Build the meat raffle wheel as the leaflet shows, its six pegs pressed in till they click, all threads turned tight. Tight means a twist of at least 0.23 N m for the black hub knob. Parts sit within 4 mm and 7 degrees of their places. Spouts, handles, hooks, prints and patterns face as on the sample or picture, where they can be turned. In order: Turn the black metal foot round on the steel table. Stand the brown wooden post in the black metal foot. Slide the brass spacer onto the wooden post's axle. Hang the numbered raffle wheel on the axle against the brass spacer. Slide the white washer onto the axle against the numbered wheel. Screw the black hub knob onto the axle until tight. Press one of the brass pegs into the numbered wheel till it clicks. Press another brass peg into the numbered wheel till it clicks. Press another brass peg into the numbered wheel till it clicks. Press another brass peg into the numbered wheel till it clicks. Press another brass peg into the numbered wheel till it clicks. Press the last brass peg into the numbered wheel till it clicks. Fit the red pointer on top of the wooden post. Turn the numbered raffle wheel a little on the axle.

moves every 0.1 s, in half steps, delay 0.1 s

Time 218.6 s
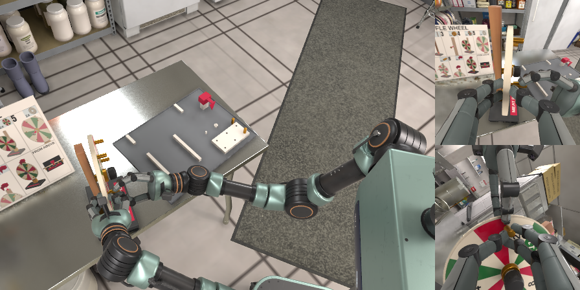C554 R450718365409474468505416555000t500495643i512514648m488499643e582732370 L445713356467549581592500538006t500510644i512487647m488487648e537708285

R497496497
R497496497
hold
hold
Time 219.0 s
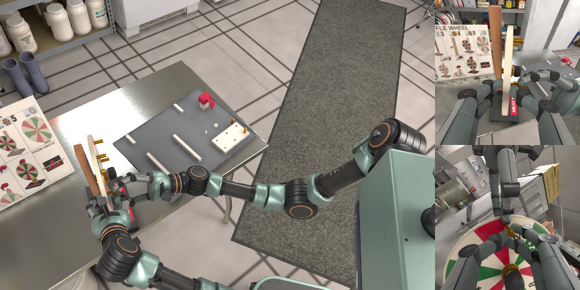C554 R450718365409474468505416555000t500495643i512514648m488499643e582732370 L445713356467549581592500538006t500510644i512487647m488487648e537708285

Lt500489494i500510496m500510496
R497498497 L506498501t500501500i500501500m500501500
L506496499t500502500i500499500m500499500
L506496499500504500500t500503500i500498500m500498500
L506496499t500504500i500498499m500498499
R499498496 L505498497t500508501i500494499m500494499
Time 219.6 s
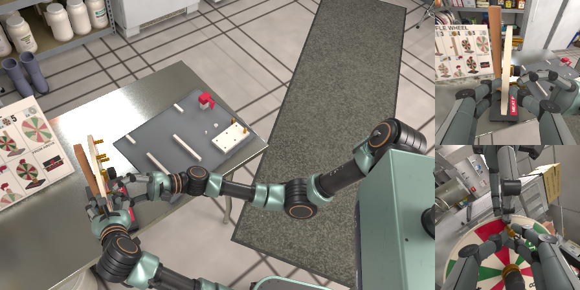C554 R450718364409474468505416555000t500495643i512514648m488499643e582732370 L445712356468549581593500537012t500512644i512483648m488483649e537708284

L508498498t500517501i500486498m500486498
L510496498t500519501i500481497m500481497
L510496500t500516500i500486498m500486498
L508498500i500494500m500495500
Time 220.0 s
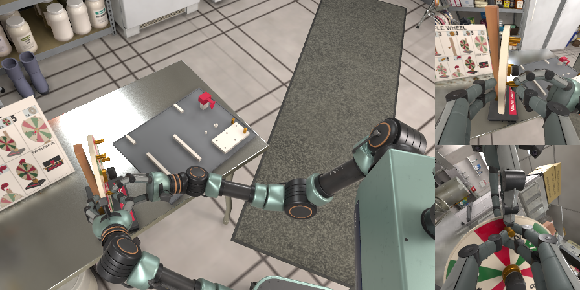C554 R449718364409474468505416555000t500495643i512514648m488499643e582731370 L446713356468549581593500537032t500523645i512474647m488474647e537708284

L509500502t500503500i500500501
L509498502i500502501
L511498502
L509498502m500501500
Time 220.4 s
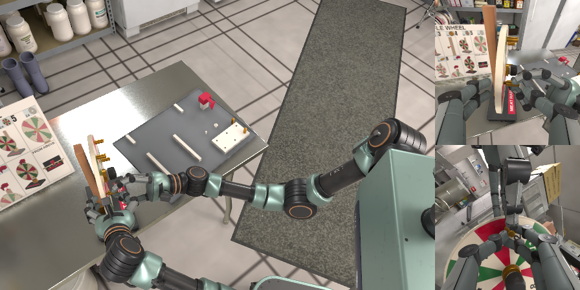C554 R449718364409474468505416555000t500495643i512514648m488499643e582731370 L448713356468549581593500537053t500535645i512465647m488465647e538709285

L507500503
L503502505
L502504510
L499506515
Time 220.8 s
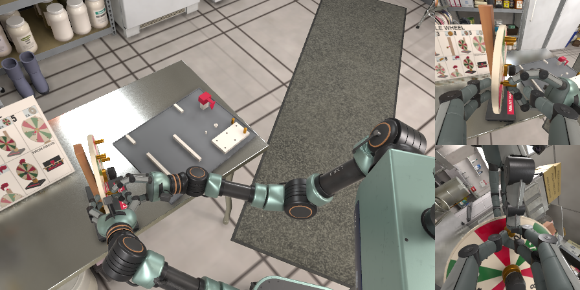C554 R449718364409474468505416555000t500495643i512514648m488499643e582731370 L449713357468549581593500537052t500535645i512466647m488466647e539710286

L497508515
L497506515
L498504511
L499502506
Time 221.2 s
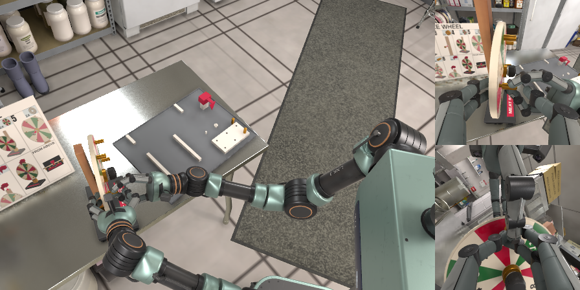C554 R449718364409474468505416555000t500495643i512514648m488499643e582731370 L448715360468549581593500537052t500535645i512465647m488465647e539708287

hold
Lm500502500
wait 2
Rt500524485i500474487m500487493 L502498500t500495500i500505500m500501500
Rt500525484i500473486m500486492 L500498500m500500499
R500498498i500472486 L498498499t500495500i500500499m500500499
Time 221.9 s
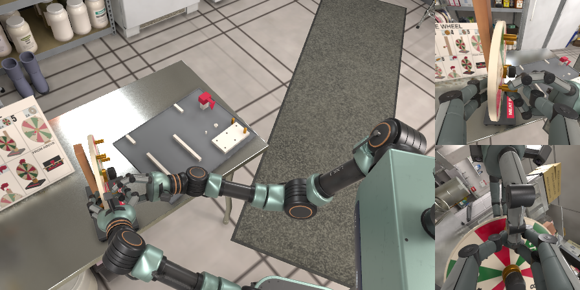C554 R449718364409474468505416555000t500495643i512514648m488499643e582731370 L447715361468549581593500537051t500534645i512466647m488466647e538708287

L495496497t500495500i500499500m500499500
L495496497t500495500m500500501
R500496498 Lt500495500
R498496499 L500498498t500497500i500503500m500502500
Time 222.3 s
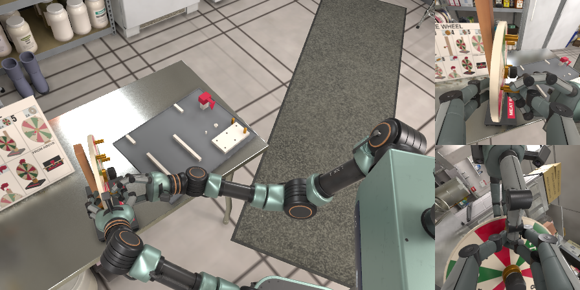C554 R449718364409474468505416555000t500495643i512514648m488498642e581731370 L446715361468549581593500536045t500528646i512466647m488465647e537707287

R497496497 Lt500488496i500511498m500510498
R495496497 Lt500477491i500519495m500518495
R493496496 Lt500470486i500524493m500523494
L503498497m500521494
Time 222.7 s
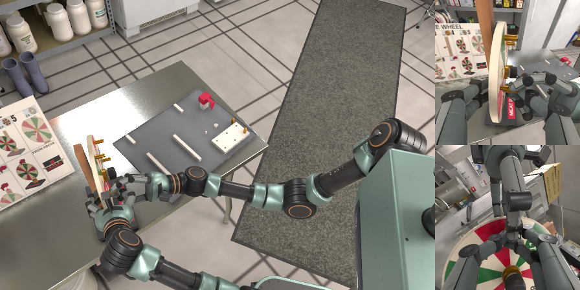C554 R448718364409474468505416555000t500495643i512514648m488498642e581731370 L446715361468549581593500536038t500524645i512470646m488470646e537707287

R497496497 L505498497t500472487i500525493m500523494
L508498498i500525492
R502496500 L510498498m500523493
R504498501
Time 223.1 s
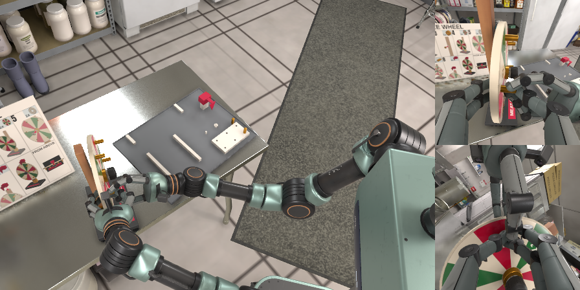C554 R447718363409474468504416555000t500495643i512514648m488498642e580730369 L446715361468549581593500537032t500520644i512472646m488472646e537707287

R506498501 L508498498t500474488
R507498503
hold
Lt500473487
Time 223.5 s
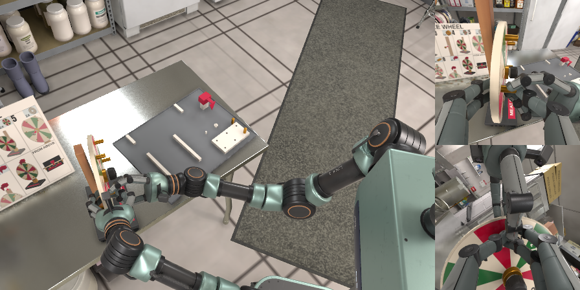C554 R448718363409474468504416555000t500495643i512514648m488498642e581731369 L446715361468549581593500537032t500521644i512472646m488472646e538707287

R504498501 L503498497
L501498496
L499496496
L499496496
Li500524492
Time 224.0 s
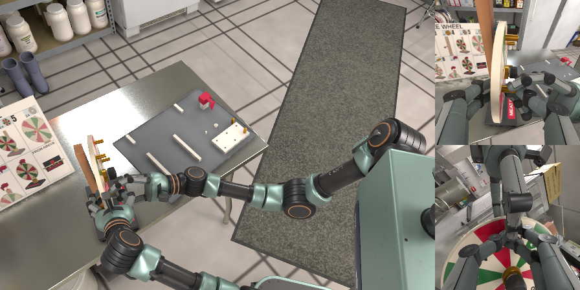C554 R448718364409474468504416555000t500495643i512513648m488498642e581731369 L446715361468549581593500537032t500521644i512473646m488473646e538707287

Lt500472487
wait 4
Lt500477490i500519494m500517495
Rt500520488i500476489m500491495 Lt500491497i500507498m500507498
Rt500516491i500480491m500494497 L503496495t500501500i500499500m500499500
Rt500513493i500483493m500497498 L504494493t500502500i500498500m500498500
Rt500511495i500484494m500498499 L505492488500502500500t500502500i500497500m500497500
Rt500510495i500486494m500499499 L505488485500502498500
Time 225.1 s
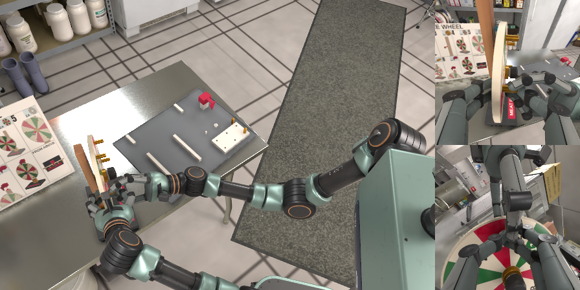C554 R448718364409474468505416555000t500494643i512514648m488499643e581731370 L446715361468549581593500537036t500525645i512472646m488471646e538707287

R501498498t500509496i500487495m500499500 L504486483500504498500i500499500m500499500
Rt500508496m500499500 L502486483t500499499i500502500m500502500
Ri500488495m500499500 L499490486501502498500t500502500i500502500
Rt500507497i500488496 L495492489t500504500i500501500m500501500
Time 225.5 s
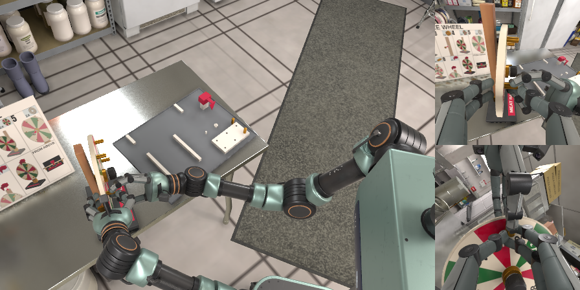C554 R448718364409475468504416555000t500494644i512514648m488500644e581731370 L446713357470550582594499535038t500526645i512470646m488470646e536707285

Rm500499500 L494494491t500504501m500500501
Ri500489496m500500501 L497498495t500503501
Rt500506497 L500498498
Lt500501500
